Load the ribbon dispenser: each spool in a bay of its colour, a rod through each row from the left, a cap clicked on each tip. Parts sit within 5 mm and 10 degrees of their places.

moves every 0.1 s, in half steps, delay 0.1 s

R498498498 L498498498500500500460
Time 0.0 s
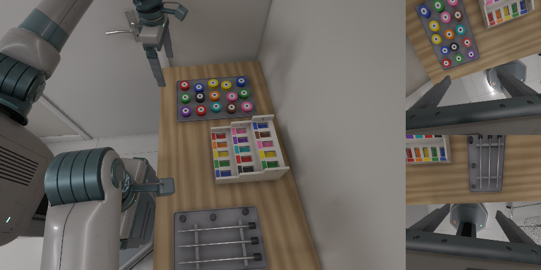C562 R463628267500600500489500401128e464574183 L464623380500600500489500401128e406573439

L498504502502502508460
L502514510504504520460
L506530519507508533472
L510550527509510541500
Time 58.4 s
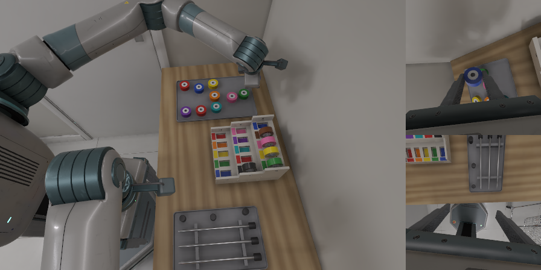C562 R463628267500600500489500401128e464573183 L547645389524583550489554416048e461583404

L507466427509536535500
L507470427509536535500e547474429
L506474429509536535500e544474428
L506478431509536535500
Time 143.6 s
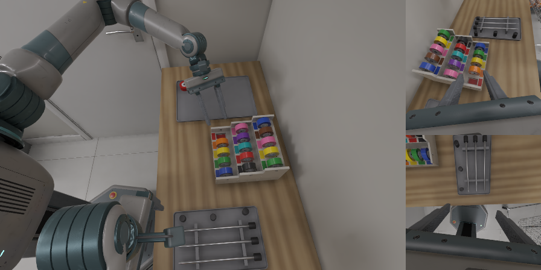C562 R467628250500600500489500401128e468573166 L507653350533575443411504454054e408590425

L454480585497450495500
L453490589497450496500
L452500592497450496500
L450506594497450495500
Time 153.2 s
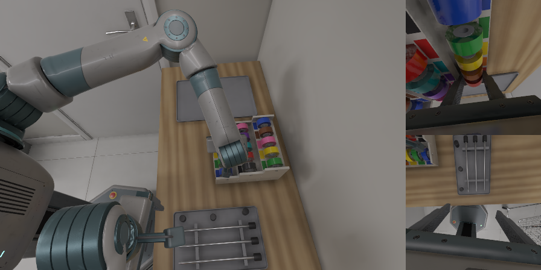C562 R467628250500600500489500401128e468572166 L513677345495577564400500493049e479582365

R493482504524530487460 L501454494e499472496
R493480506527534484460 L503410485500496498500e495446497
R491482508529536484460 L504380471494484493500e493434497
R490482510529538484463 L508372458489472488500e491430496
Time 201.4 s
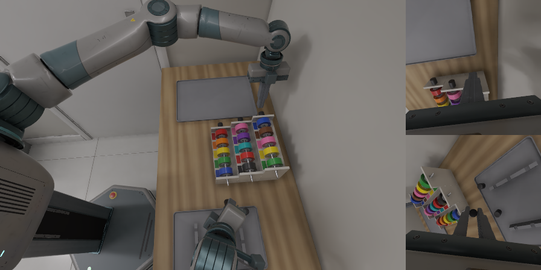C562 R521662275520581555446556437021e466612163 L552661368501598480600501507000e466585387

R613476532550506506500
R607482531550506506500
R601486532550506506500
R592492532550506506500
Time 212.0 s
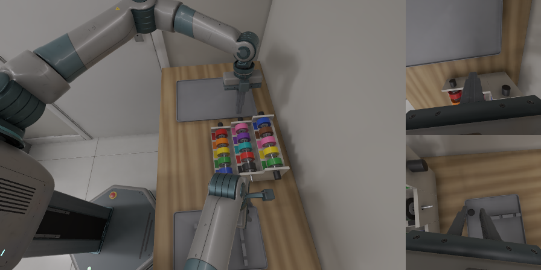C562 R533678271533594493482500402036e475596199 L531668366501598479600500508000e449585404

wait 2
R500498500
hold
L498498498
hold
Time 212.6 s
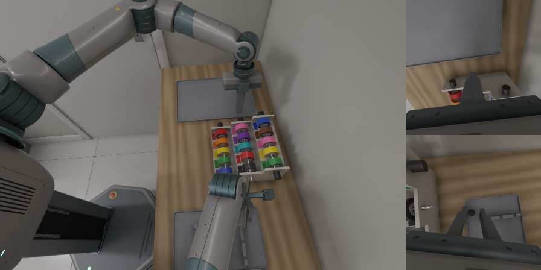C562 R533678271533594493482500402036e475596199 L531668366501598479600500508000e449585404

hold
R498510500
R496520503
R496530503502502500500
R496532503
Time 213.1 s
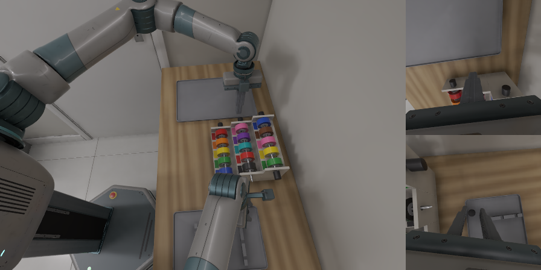C562 R533680271533594494481500402036e475597200 L531668366501598479600500508000e449585404

R496530501
R498526498
R498518498
hold
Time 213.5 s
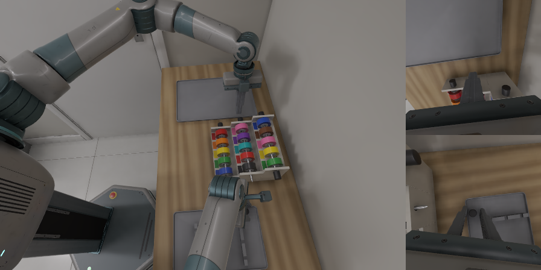C562 R533685272533594494481500402036e475600201 L531668366501598479600500508000e449585404

hold
hold
R498498498500500500464
hold
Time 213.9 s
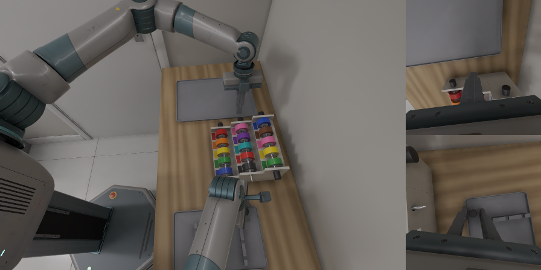C562 R533686272533594494481501402021e475601201 L531668366501598479600500508000e449585404

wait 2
R498494498
R498476500509502502500
R500454500520504506500
R500444502533506510500
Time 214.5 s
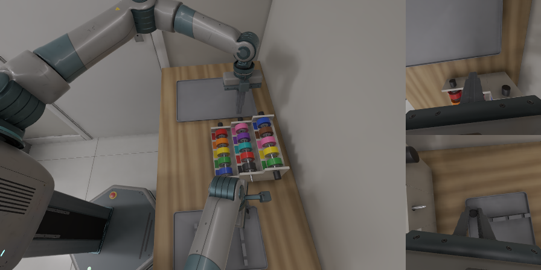C562 R533684272533594495480502402021e475600199 L531668366501598479600500508000e449585404

R500444502541508512500
R503450505546510513500 L498496498
R504454507548510515500
R504458509548510515500
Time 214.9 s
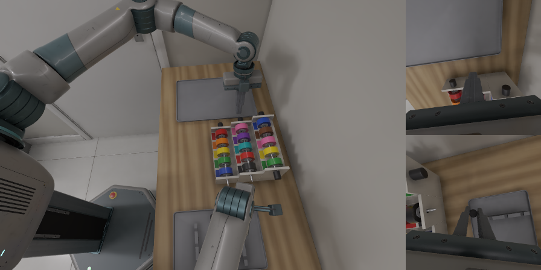C562 R533676273527595514475521406021e474600187 L531668366501598479600500508000e449585404

R504460511550512514500
R506464511550512514500
R506466511550512514500
R507470513548510515500
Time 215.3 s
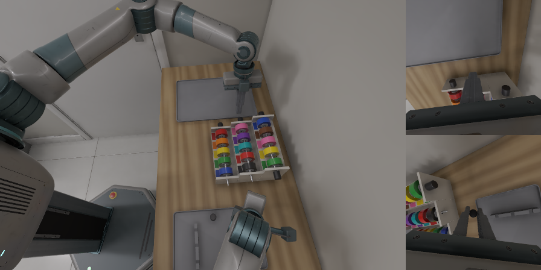C562 R534670275521590538467543416021e472606177 L531668366501598479600500508000e449585404

R507474515548510515500
R508476517548510513500
R506480519550512512500
R506484517550512514500
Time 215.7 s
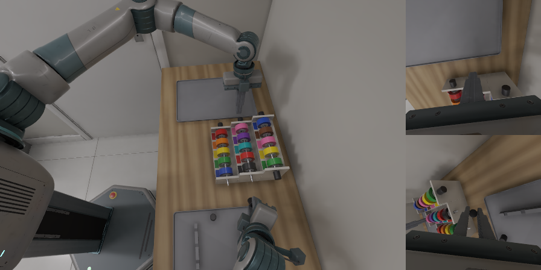C562 R536666277517579559458560432021e468614172 L531668366501598479600500508000e449585404

R504488520550512514500
R506492519548510515500
R504496522548510515500
R504502522548512515500
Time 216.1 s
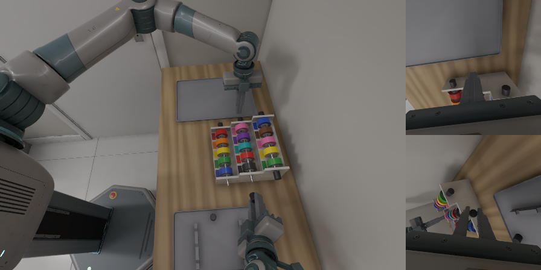C562 R537665281516562577449572452021e464626170 L531668366501598479600500508000e449585404

R502506522550512514500
R502510522550512514500
R501514522548512513500
R499522525546510513500
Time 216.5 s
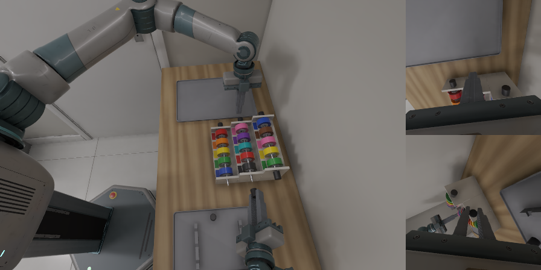C562 R538666284517541590441577476021e458641173 L531668366501598479600500508000e449585404

R497526525539510510500
R498520519528508506500
hold
hold
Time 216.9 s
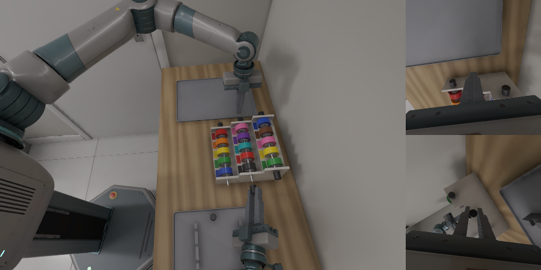C562 R538670288519523595436577494021e452652178 L531668366501598479600500508000e449585404

R498498498
hold
hold
R497496505500498502500 L496506493
R496496509 L497512484
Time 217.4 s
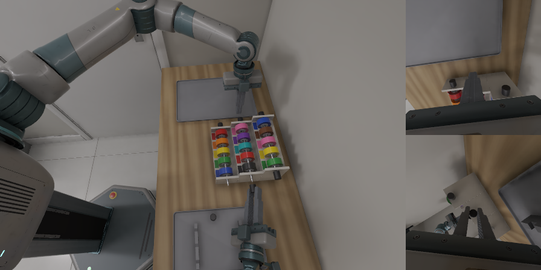C562 R538670288520522596436577496021e452652179 L531668366501598479600500508000e449585404

R495496515 L497512476
R496496519 L498506472
R496496521 L499500478
R496496521
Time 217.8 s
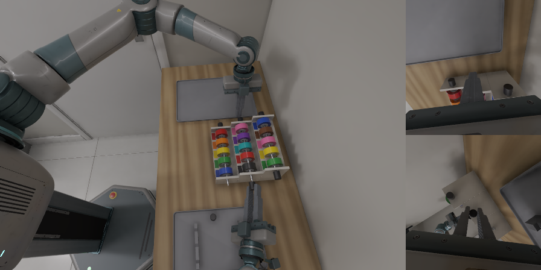C562 R538670291519522596435576495021e453652181 L531670363501598479600500508000e450586403

R496498521
R496498521
R495498515
hold
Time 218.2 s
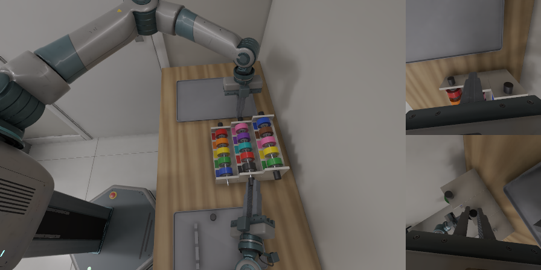C562 R538670295519522596435576495021e453652183 L531670362501598479600500508000e451586403

hold
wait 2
R497496507 L498498488
R497496517 L500498480
R495496526 L500496471
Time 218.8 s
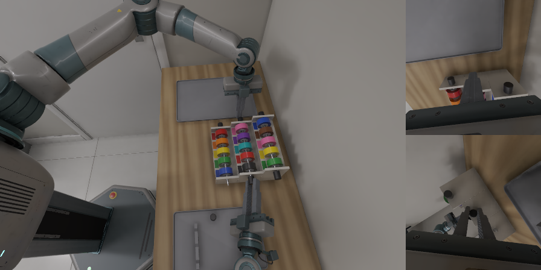C562 R538670296519522596435576495021e454652184 L531670362501598479600500508000e451586403

R492496530 L501496465
R490496533 L501494463
hold
hold
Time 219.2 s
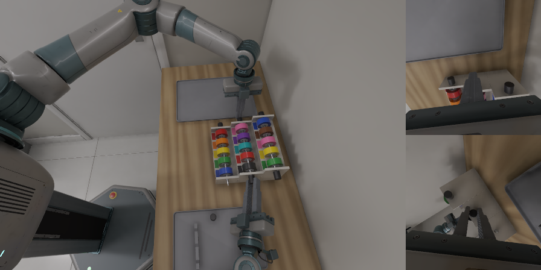C562 R538670296520523595435576496021e454651184 L531671362501598483600500509000e451586402

hold
R491496524 L503494475
R491496518 L501494484
R492496512 L501494494
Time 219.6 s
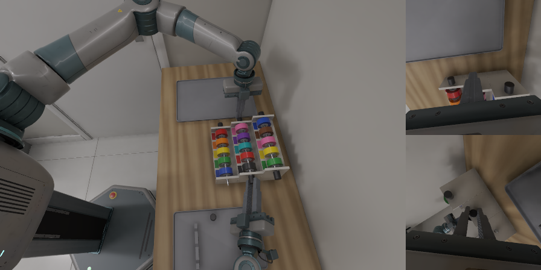C562 R538670296520523595435576496021e454651184 L531671362501599483600500508000e452586402

R493496506 L498494500
R495496497 L496496503
R496496491 L496496501
R498496488
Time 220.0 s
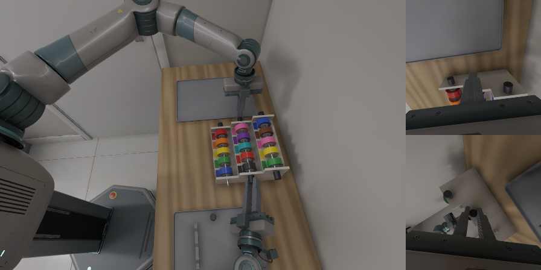C562 R538670296519522596435576495021e454652184 L531670362501598480600500508000e451586403

hold
hold
hold
hold
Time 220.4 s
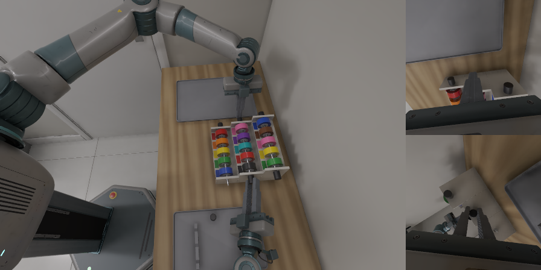C562 R537670296519522596435576495021e453652183 L531670362501598479600500508000e450587403

hold
hold
L497496496
hold
hold
R498496498
hold
hold
hold
L498498498
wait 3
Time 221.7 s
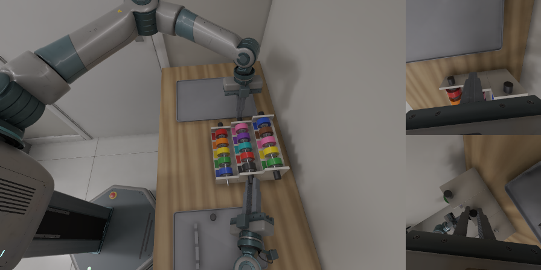C562 R538670296519522596435576495021e453652184 L531670362501598479600500508000e451587403

R498498498500500500515 L475496515
R497496496 L451498531
R494484481489500498500 L419506535
R489470466479500498500 L401516525500500498500
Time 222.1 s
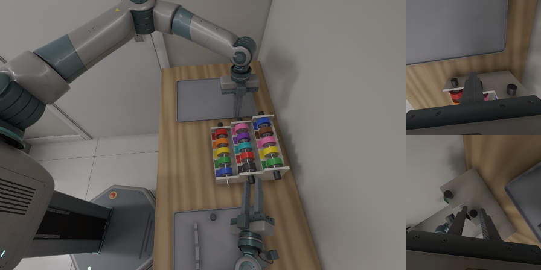C562 R537670295519523595435576495036e454651183 L526671366501598479600500508000e445587407

R483462457467500497500 L402526502
R477468456459500498500 L417528483
R471474459453500500500 L447522478
R469482459451502498500
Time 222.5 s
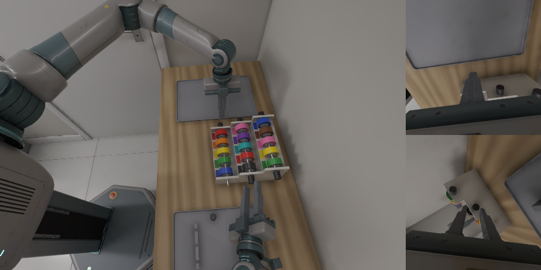C562 R534665289520542589436574479036e459638171 L512675365502598480600499508000e435589414

R463486459451502498500
R459490458451502498500
R454492456451502498500
R453494459451502498500
